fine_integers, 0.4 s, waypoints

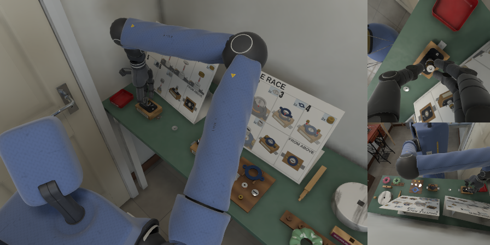R 653 219 85, 0 0 -100, 96 27 0, 22, tips 0 -23 176, 15 22 178, -15 21 178. Base. Camera -47 -351 930, 57 32 -76, 42 -90 -6
65329,21857,8506,19015,25005,16,2201,0,-2303,17606,1517,2154,17757,-1517,2141,17777,0,0,0

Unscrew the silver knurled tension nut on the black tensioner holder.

65365,21824,8611,18686,25181,1,1241,0,-1764,17606,1517,1626,17759,-1517,1550,17780,2,9,0
